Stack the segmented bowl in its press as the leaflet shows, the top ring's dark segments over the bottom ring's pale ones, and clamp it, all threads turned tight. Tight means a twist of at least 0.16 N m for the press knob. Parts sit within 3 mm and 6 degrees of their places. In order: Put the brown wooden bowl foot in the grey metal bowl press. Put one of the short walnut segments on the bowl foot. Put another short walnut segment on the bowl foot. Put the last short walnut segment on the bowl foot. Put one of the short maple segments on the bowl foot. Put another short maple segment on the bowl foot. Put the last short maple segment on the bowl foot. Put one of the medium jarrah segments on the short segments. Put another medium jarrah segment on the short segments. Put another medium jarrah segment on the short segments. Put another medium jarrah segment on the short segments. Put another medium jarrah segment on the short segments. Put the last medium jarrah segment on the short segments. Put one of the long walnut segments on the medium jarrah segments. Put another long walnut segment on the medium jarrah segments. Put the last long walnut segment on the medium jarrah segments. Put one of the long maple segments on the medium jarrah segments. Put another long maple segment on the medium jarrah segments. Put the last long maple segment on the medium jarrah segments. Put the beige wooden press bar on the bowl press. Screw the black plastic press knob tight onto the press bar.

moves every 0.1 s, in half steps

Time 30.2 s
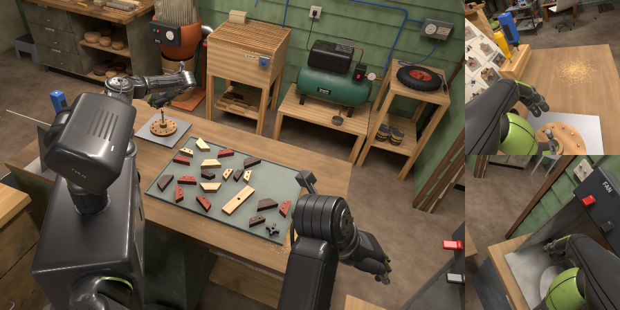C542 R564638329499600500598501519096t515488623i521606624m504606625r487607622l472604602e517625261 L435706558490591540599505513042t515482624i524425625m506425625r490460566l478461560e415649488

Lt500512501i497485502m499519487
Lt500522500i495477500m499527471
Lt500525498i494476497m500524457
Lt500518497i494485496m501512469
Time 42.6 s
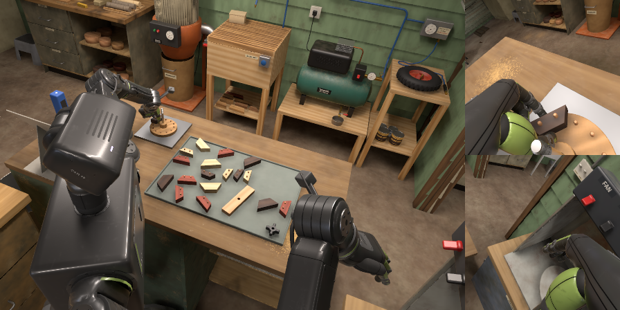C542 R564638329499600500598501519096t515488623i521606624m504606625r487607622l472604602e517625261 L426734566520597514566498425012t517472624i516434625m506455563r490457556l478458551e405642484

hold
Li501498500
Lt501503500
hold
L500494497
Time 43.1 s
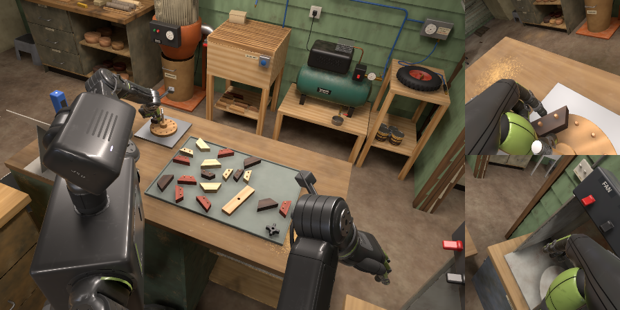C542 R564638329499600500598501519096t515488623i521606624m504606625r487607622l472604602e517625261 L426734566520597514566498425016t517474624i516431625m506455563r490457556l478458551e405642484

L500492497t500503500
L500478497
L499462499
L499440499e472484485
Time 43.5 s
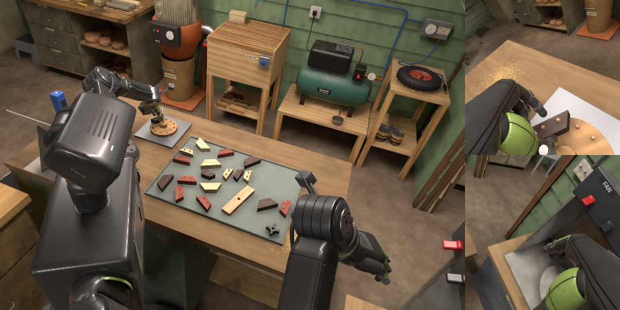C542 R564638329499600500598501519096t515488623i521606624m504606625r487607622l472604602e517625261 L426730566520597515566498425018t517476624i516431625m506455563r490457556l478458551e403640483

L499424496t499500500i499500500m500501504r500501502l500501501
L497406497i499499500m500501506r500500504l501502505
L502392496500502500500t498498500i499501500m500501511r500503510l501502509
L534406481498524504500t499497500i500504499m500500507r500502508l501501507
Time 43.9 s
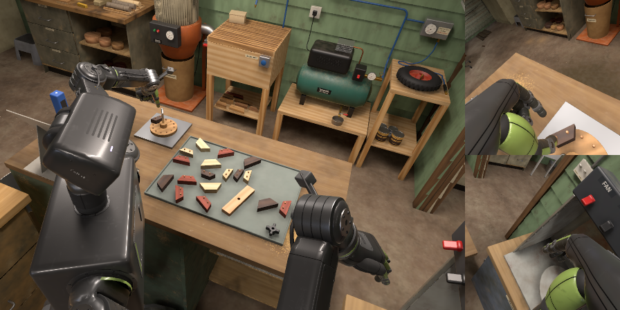C542 R564638329499600500598501519096t515488623i521606624m504606625r487607622l472604602e517625261 L427708566520597514564498423016t515476624i515431625m506457572r490459563l479461558e396634478

L572434462494548508500t499498500i499501500m500500505
L598466449493564513500t500496499i500504499m500500501
L608486439494574514500t500500501i500499501
L609500432495578515500t500496499i500504499r500500499l500500499
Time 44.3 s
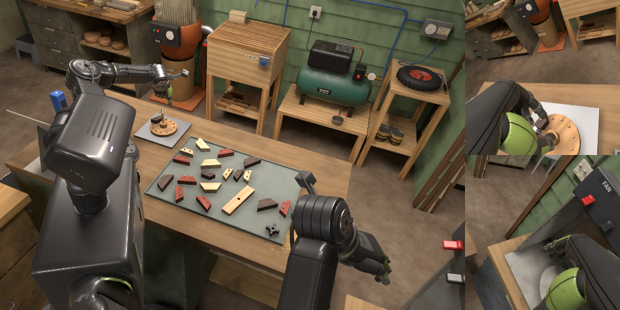C542 R564638329499600500598501519096t515488623i521606624m504606625r487607622l472604602e517625261 L448702554514599501520498402013t515473624i515433625m506457574r490460566l479461560e394630476

L605504428497578517500t500502501i500498501r500501500l501500500
L600508425500578517500l501500500
L598510424502578514500r500500501l500500501
L594512422504576513500e517520515
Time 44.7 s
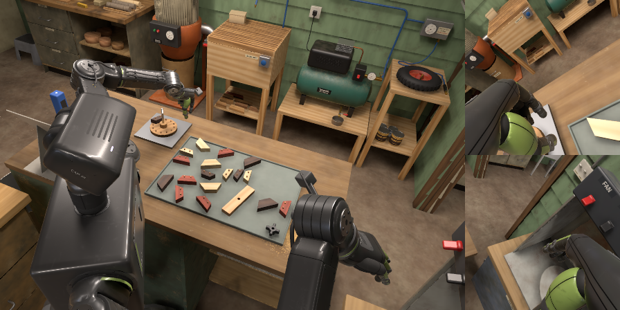C542 R564638329499600500598501519096t515488623i521606624m504606625r487607622l472604602e517625261 L470704538500600498463498407015t515474625i516432626m506457574r490460566l479461560e397631478

L590514423505576514500
L589518422510576513500
L587520420511576512500
L584522417512576510500
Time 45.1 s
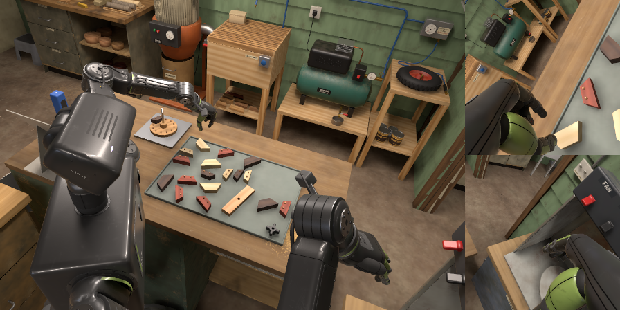C542 R564638329499600500598501519096t515488623i521606624m504606625r487607622l472604602e517625261 L486708524492599506423497436015t515475625i516432626m506457574r490460566l479461560e402636482

L583524416514578509500
L583526416514576506500
L582530415517576503500
L576536414517576500500
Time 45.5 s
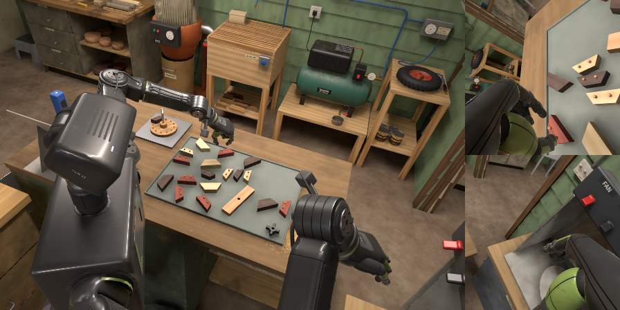C542 R564638329499600500598501519096t515488623i521606624m504606625r487607622l472604602e517625261 L505714506494597522401497489015t515475625i516432626m506457574r490460566l479461560e412642486

L573540412516574499500
L563542421514564498500
L550544434511552497500
L532544453506536497500
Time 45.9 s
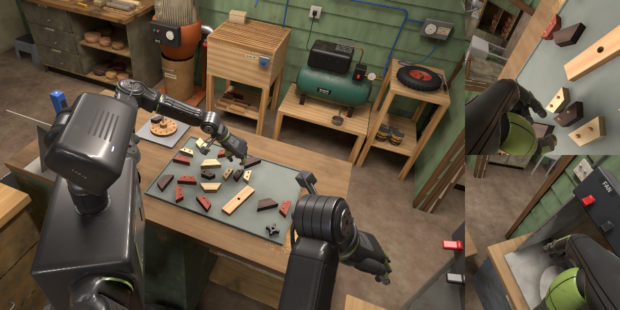C542 R564638329499600500598501519096t515488623i521606624m504606625r487607622l472604602e517625261 L521725488509594531408496539015t515475625i516432626m506457574r490460566l479461560e423652489

L518540472503522497500
L506524486503512497500
L500506494
hold
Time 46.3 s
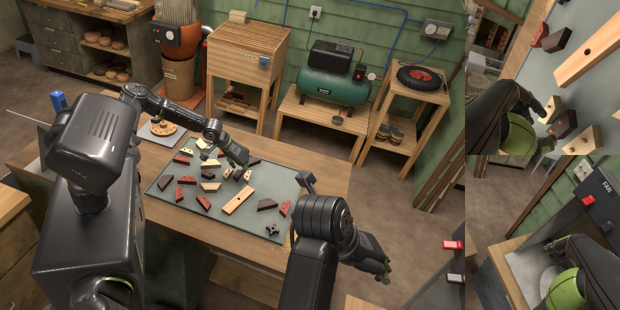C542 R564638329499600500598501519096t515488623i521606624m504606625r487607622l472604602e517625261 L523730486513594532411497546015t515475625i516432626m506457574r490460566l479461560e426655489

hold
L499508499500498500500
L500520500
L499526499499498501500
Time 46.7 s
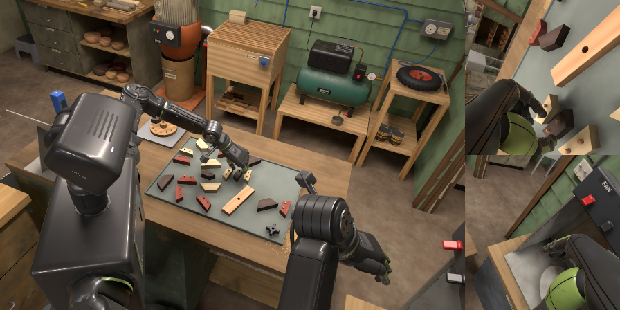C542 R564638329499600500598501519096t515488623i521606624m504606625r487607622l472604602e517625261 L523732486513594532411497545015t515475625i516432626m506457574r490460566l479461560e426656489

L499526499
L499522499
L497518497t500498499i500503499
L496512498t500493498i500507498r500500499l500500499
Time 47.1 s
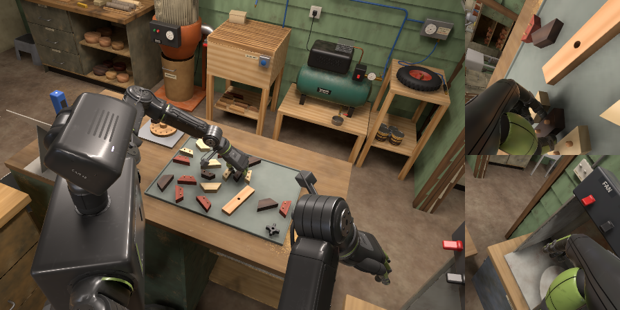C542 R564638329499600500598501519096t515488623i521606624m504606625r487607622l472604602e517625261 L523738486512594531411496545013t515473624i516434625m506457574r490460566l479461560e428658489

Lt501488497i501512497m500500497r500500497l501500497
Lt501484496i502516495
Lm500500497r500500497l501500497
Lt501485496m500500497r500500497l501500497
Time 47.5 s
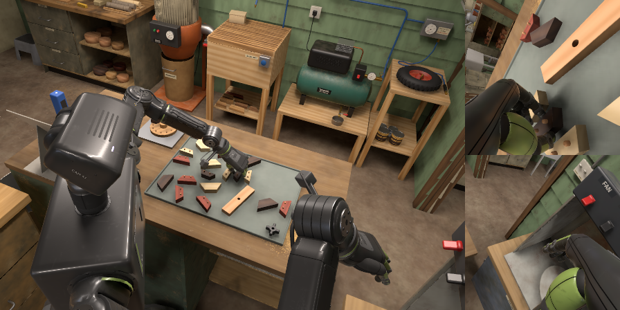C542 R564638329499600500598501519096t515488623i521606624m504606625r487607622l472604602e517625261 L523739486512594531411496545008t515470624i515436625m507457570r490460563l479461557e428658489

Lm500500497r500500497
Lm500500497r500500497l500500498
Lm500500497r500499497l500500498
hold
Lm500500497r500499498l500499498
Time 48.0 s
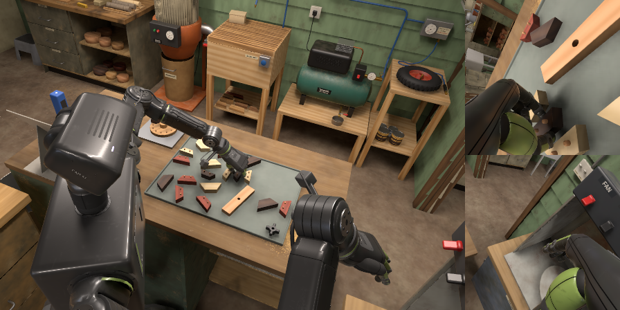C542 R564638329499600500598501519096t515488623i521606624m504606625r487607622l472604602e517625261 L523739486512594531411496545008t515470624i515436625m507457566r490460559l479461553e428658489

L499494499
L497480497
L497462497m500499499r500499499l500499499
L493444504500498500500
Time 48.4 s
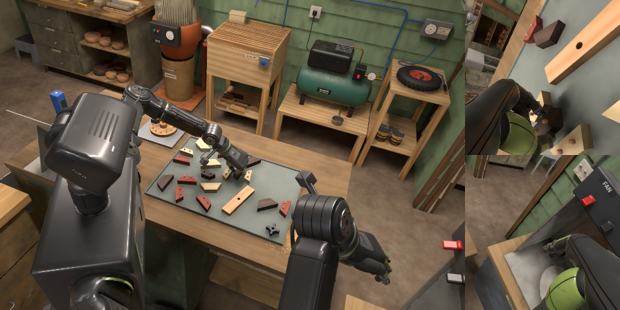C542 R564638329499600500598501519096t515488623i521606624m504606625r487607622l472604602e517625261 L522736487512594531411496545008t515470624i515436625m507457564r490459557l479460552e427657489

L481436515500496500500
L459442538499490499500m500499499r499499499l500499499
L436456563500484500500
L421466580500480500500
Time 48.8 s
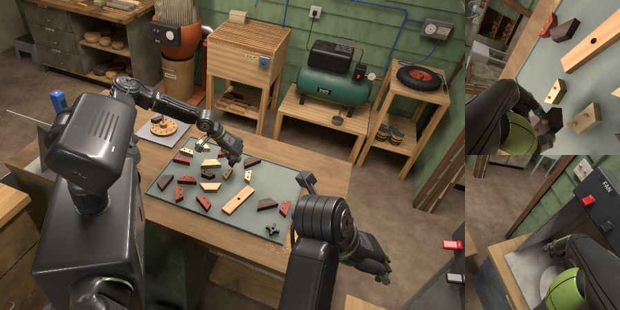C542 R564638329499600500598501519096t515488623i521606624m504606625r487607622l472604602e517625261 L514723495510594532408497538009t515470624i515436625m507455563r490458556l478458551e418647488

L416472585500478500500e442454483
L414478587500478500500
L413480588500478500500
L413486585499480501500
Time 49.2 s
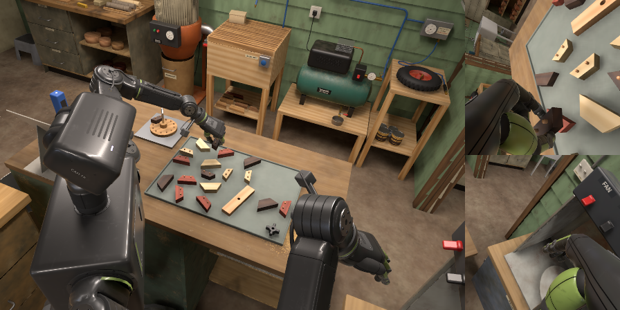C542 R564638329499600500598501519096t515488623i521606624m504606625r487607622l472604602e517625261 L496719514505594533403497523009t515470624i515436625m507455563r490458556l478458551e406638484

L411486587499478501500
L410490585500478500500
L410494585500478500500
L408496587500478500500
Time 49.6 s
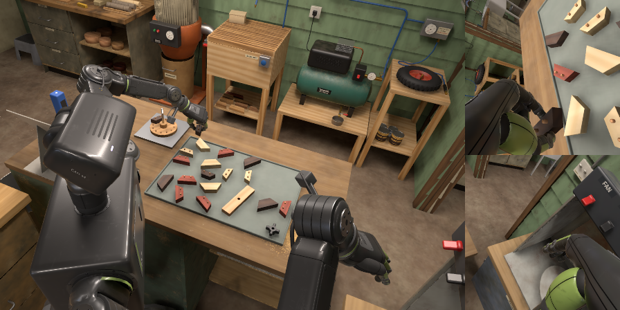C542 R564638329499600500598501519096t515488623i521606624m504606625r487607622l472604602e517625261 L479717531500595533400497509009t515470624i515436625m507455563r490458556l478458551e399637481

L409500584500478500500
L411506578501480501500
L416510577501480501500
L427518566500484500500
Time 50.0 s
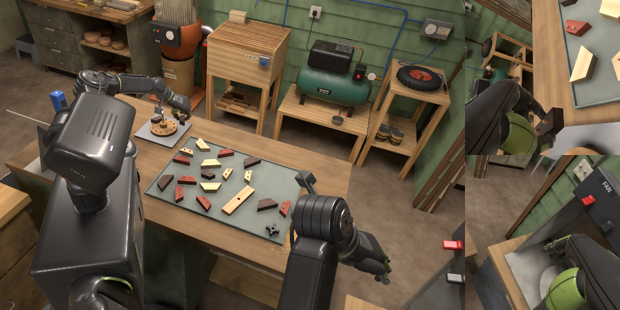C542 R564638329499600500598501519096t515488623i521606624m504606625r487607622l472604602e517625261 L457719552494595532400497491009t515470624i515436625m507455563r490458556l478458551e396642480

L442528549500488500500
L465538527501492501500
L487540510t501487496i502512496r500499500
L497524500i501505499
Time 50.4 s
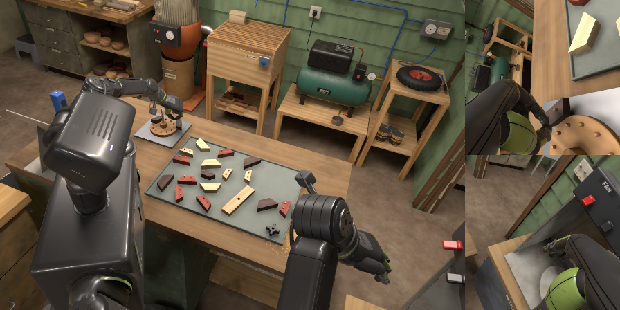C542 R564638329499600500598501519096t515488623i521606624m504606625r487607622l472604602e517625261 L449727559492595531401496485000t516459621i517447621m507455562r490457556l478458551e399648482

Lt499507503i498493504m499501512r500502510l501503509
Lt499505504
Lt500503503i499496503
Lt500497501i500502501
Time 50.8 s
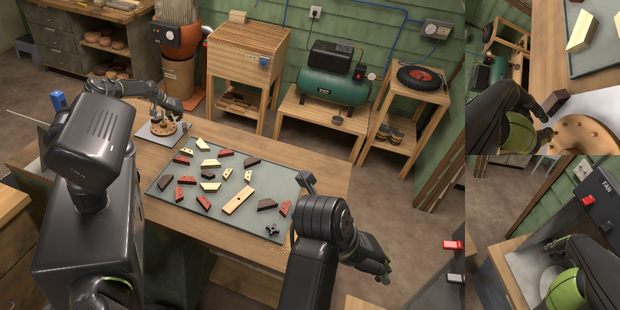C542 R564638329499600500598501519096t515488623i521606624m504606625r487607622l472604602e517625261 L449728559491595531401496485000t515464624i516441625m506456574r490459565l479461559e399648482

Lt500494500i500505500
Lt500498500i500503500
L516496499494498505500t500516500i499486500
L541498500485496514500
